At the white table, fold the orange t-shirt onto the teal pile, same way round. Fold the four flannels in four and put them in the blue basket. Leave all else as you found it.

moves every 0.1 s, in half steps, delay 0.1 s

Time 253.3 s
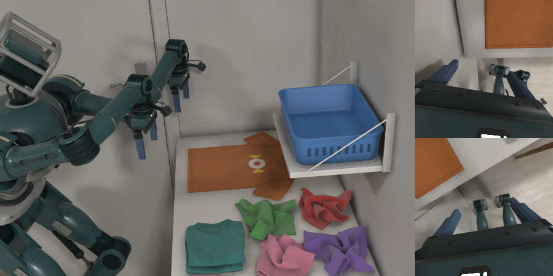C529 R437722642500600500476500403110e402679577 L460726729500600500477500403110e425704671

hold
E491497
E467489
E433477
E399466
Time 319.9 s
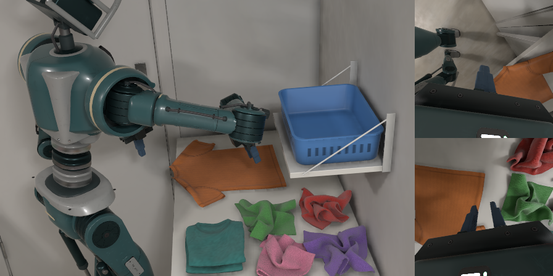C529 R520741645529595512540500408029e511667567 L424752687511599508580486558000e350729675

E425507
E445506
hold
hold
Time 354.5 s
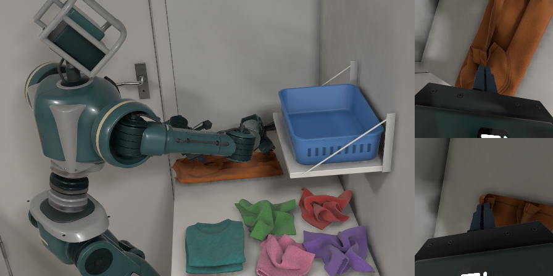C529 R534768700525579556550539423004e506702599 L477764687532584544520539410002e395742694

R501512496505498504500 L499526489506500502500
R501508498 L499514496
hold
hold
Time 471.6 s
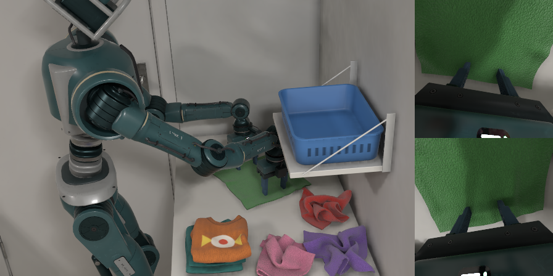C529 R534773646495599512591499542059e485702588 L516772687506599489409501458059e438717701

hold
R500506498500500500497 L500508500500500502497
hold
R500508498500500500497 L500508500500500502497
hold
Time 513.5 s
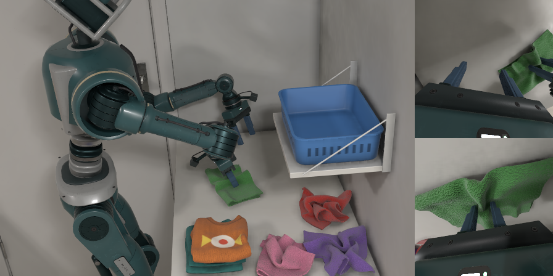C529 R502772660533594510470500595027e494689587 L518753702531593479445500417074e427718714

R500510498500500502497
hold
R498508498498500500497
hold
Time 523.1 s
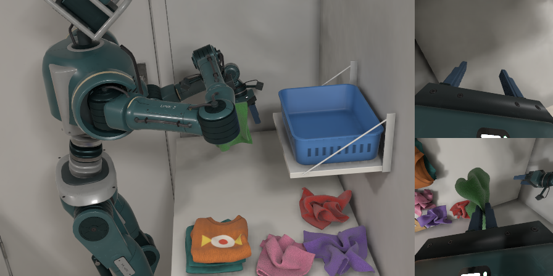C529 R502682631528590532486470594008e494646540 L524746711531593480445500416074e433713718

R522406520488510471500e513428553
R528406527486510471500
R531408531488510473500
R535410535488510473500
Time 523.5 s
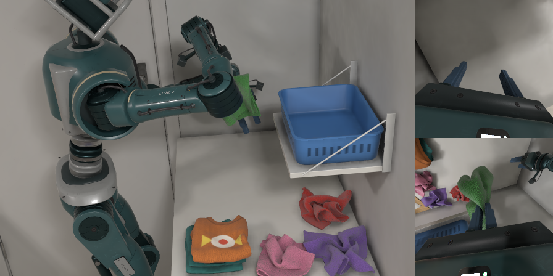C529 R507663636547585523487481597008e497632552 L524746711531593480445500416074e433713718

R539412536488510471500
R541414538489510469500
R545416536487510469500e485438561
R547424534487510467500e471428554
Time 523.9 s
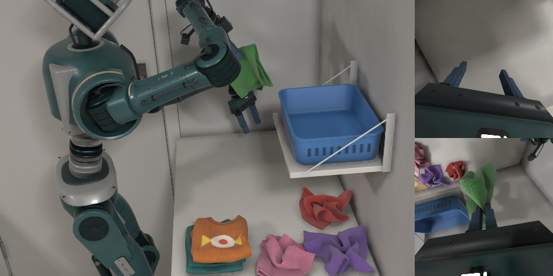C529 R514647643563576513491490599008e495619566 L524747711531593480445500416074e433713718

R550438526485512465500e470438546
R549454514485510467500e479462538
R553474493477508484500e490482525
R557490471472506502500
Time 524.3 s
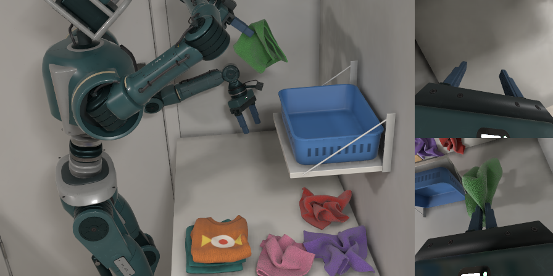C529 R526635647579561498498506600008e490610574 L523747711531593480445500416074e433714718

R559498445467506511500
R557500425469506513500e488484473
R552498412473504512500e484482456
R546496406475504510500e488492451
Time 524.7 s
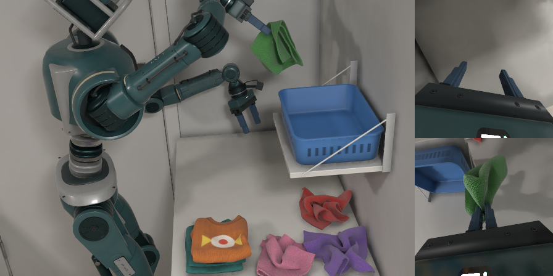C529 R537634635574565483501525597008e489608569 L524746711531593480445500416074e433713718

R540498407477504508500
R538498407479504508500
R534498405481502508500
R532498404483502507500
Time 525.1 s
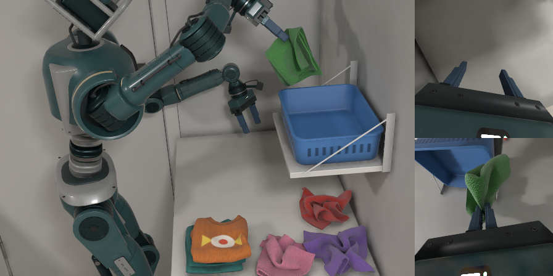C529 R545634616569566471501540592008e488610558 L524747711531593480445500416074e433713718

R530498404484504505500
R531500402483504507500e486510449
R531498402485502507500e482508450
R529498402486502505500e482510450
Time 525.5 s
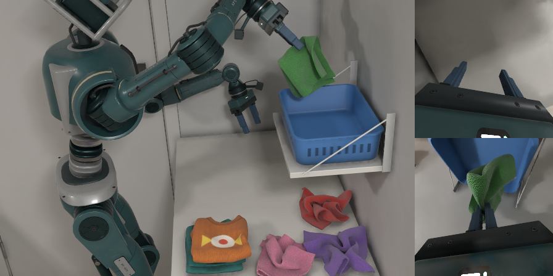C529 R553634593565565462500551586008e485612548 L524747711531593480445500416074e433713718

R526498404486502505500
R527500402486502505500
R526500404488502505500
R526498408488504505500
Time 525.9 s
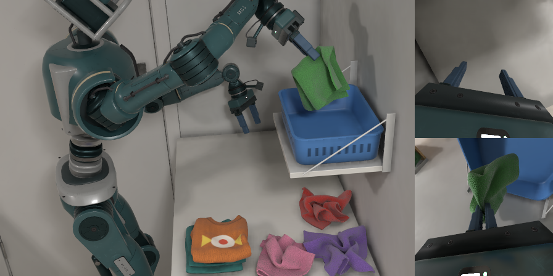C529 R558634575563564455499558581008e482616538 L524746711531593480445500416074e433713718

R521498424490502505500
R515498443492502503500
R507498468
hold
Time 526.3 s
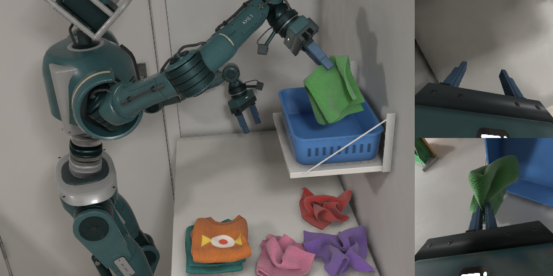C529 R562634560560563450498563578008e481618534 L524746711531593480445500416074e433713718

hold
R500500502
hold
hold
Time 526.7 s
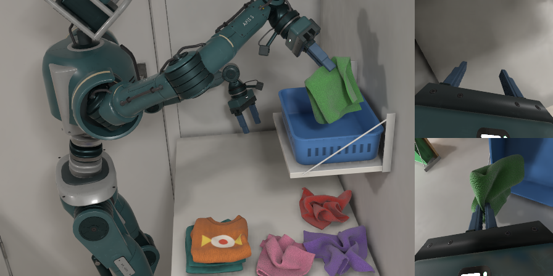C529 R562633560560563450498563578008e480618533 L524747711531593480445500416074e433713718

hold
hold
hold
hold
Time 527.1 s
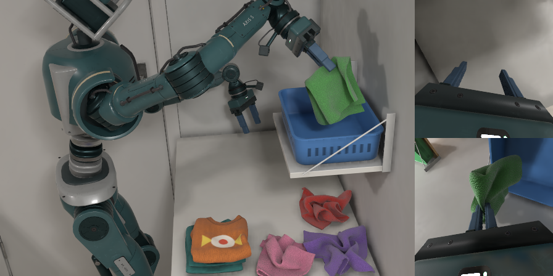C529 R562633560560563450498563578008e481618534 L524746711531593480445500416074e433713718

hold
hold
hold
hold
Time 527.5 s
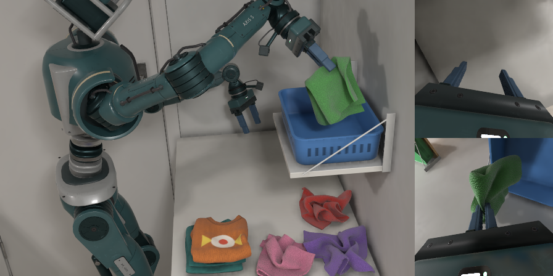C529 R562633560560563450498563578008e481618534 L524746711531593480445500416074e433713718

hold
hold
hold
hold
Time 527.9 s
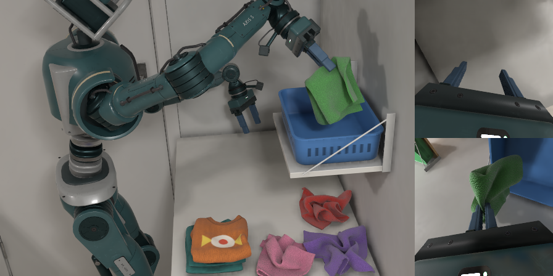C529 R562633560560563450498563578008e481618534 L524746711531593480445500416074e433713718

hold
hold
hold
hold
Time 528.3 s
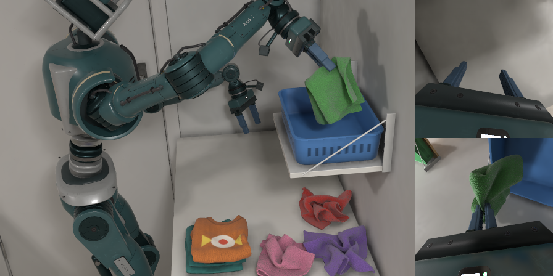C529 R562633560560563450498563578008e481618534 L524746711531593480445500416074e433713718

hold
hold
hold
hold
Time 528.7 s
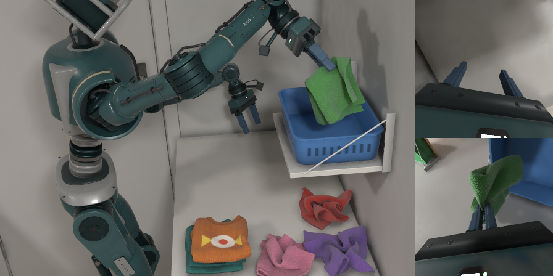C529 R562633560560563450499563578008e481618534 L524746711531593480445500416074e433713718

R497498488502500502500
R494498473504502502500e487498485
R490496453506504505500
R487496443509504507500
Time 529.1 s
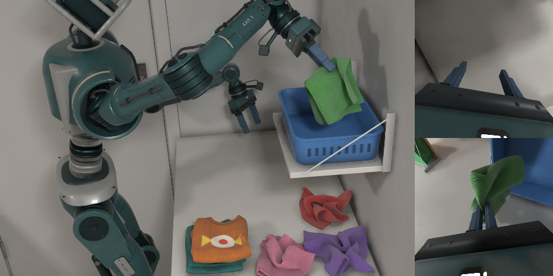C529 R561633555558565451498561579008e478618531 L524746711531593480445500416074e433713718

R485498437511506509500
R487500439513506511500
R491504437513506513500
R493510439513508513500
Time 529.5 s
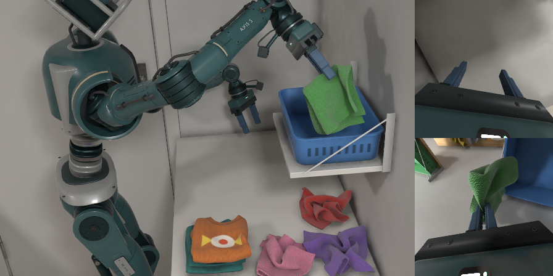C529 R559633544552572455498554584008e475621525 L524747711531593480445500416074e433713718

R494530449511510515500
R497546466507508515500
R501554490499506512500
R503548512491506509500
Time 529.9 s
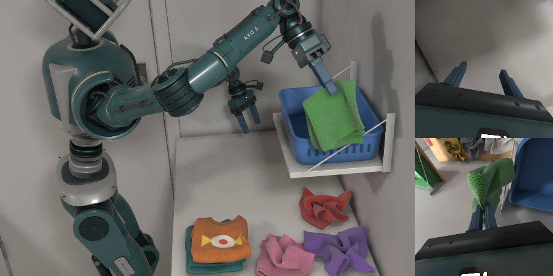C529 R558641535541580456497549587008e475624523 L524746711531593480445500416074e433713718

R507536537487506507500e522490528
R509524553486504505500
R509520559486502503500
R509524557486502503500
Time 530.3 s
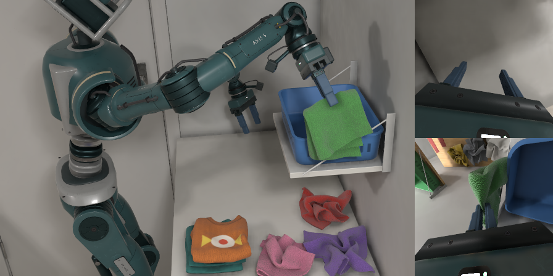C529 R559647542536577448498556583008e480623530 L524747711531593480445500416074e433713718

R511526555488502503500
R513530553488502503500
R512532551488502503500
R512536549488502503500
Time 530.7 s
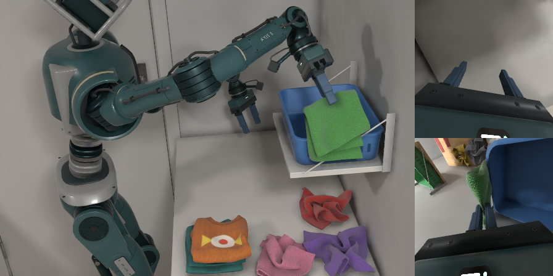C529 R561653554534573441498564577008e487622539 L524746711531593480445500416074e433713718

R510540547
R508542545
R507536537
R504528524e510502519
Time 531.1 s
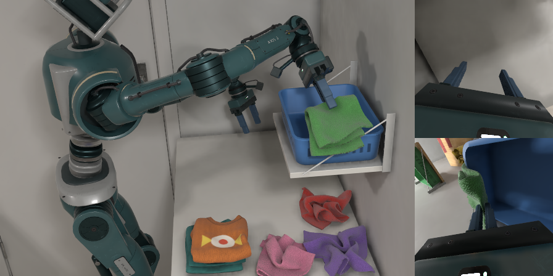C529 R563661563533570437498567574008e491625546 L524746711531593480445500416074e433713718

R503516512
hold
hold
hold
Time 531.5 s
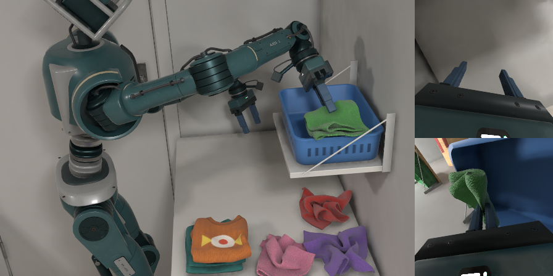C529 R564664566533571437498567574008e492624548 L524746711531593480445500416074e433713718

hold
hold
hold
hold
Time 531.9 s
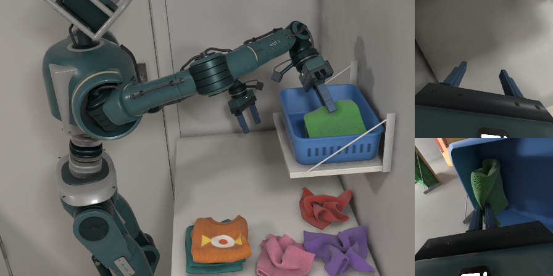C529 R564664566533571437498567574008e492624547 L524746711531593480445500416074e433713718

hold
hold
hold
R499506506
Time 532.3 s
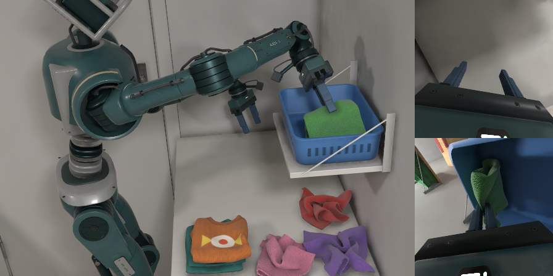C529 R564664566533571437498567574008e492624547 L524746711531593480445500416074e433713718

R499514512502500500500
R498524520504500500500
R500530524506502501500
R500532528510502503500
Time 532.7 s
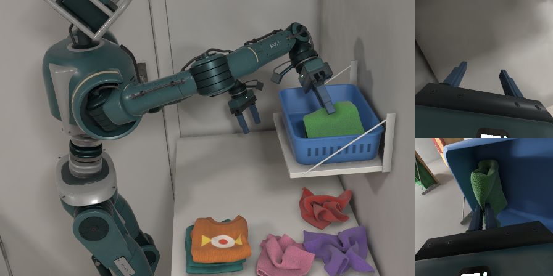C529 R563667569533572439498565576008e493626549 L524746711531593480445500416074e433713718

R500532528512500503500
R497534530516500501500
R499534530520502502500
R500536528524502504500
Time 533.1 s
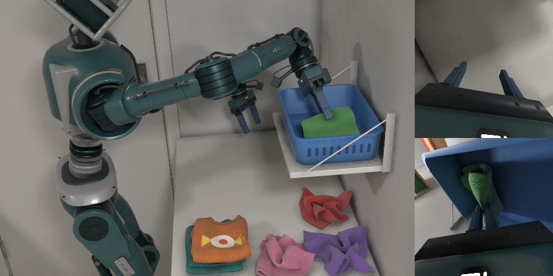C529 R563674575531578446498558582008e495629550 L524746711531593480445500416074e433713718

R500534528526502504500
R500530522524502502500
R501520516518500502500
R499512508510500501500
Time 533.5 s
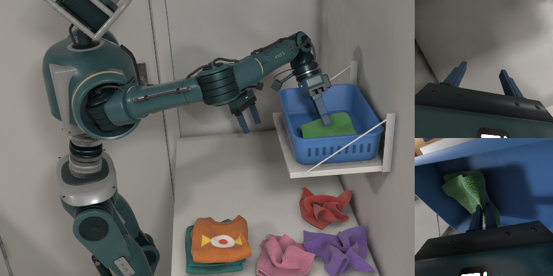C529 R563680580529587459498543590007e495632548 L524746711531593480445500416074e433713718

R500504504
hold
hold
R500500502500500500527
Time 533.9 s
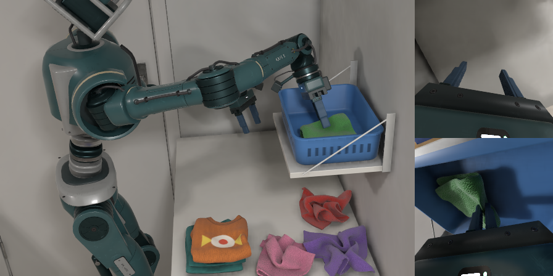C529 R563681580529588461498541591007e495633548 L524746711531593480445500416074e433713718

R499500506
hold
hold
hold
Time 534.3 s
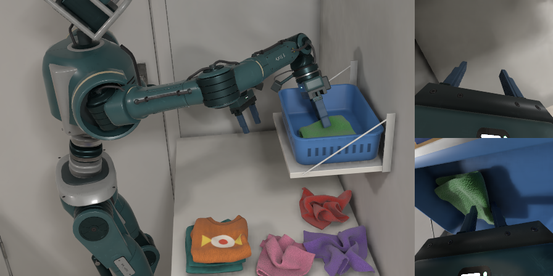C529 R563681581529588461498541591034e495633548 L524747711531593480445500416074e433713718

hold
hold
R500492504
R497482510
R495468516
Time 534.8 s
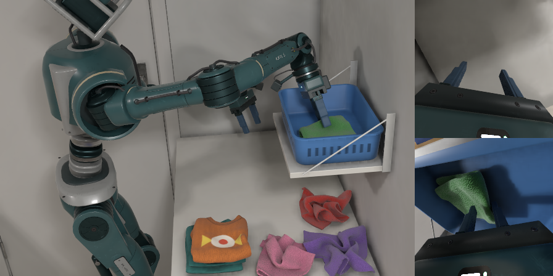C529 R563680582529588461498541591034e495632549 L524746711531593480445500416074e433713718

R493458515
R491452511506500501500e492476501
R491452507514498497500e487478487
R494452501520498496500e482484472
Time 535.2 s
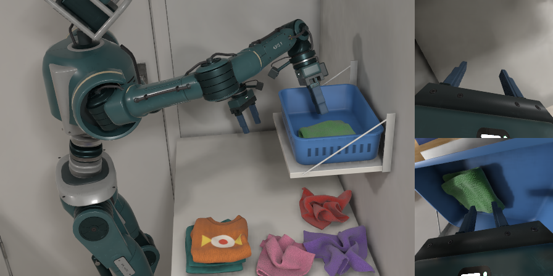C529 R561671585529589466498537593034e494628549 L524747711531593480445500416074e433713718

R494454497525498494500
R495454494525498494500
R495456490524498496500
R495464490518498498500
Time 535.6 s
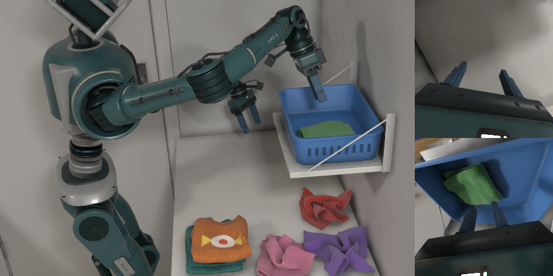C529 R560661584533593482497520598034e490627542 L524746711531593480445500416074e433713718

R497474492514500497500
R498488496
hold
hold
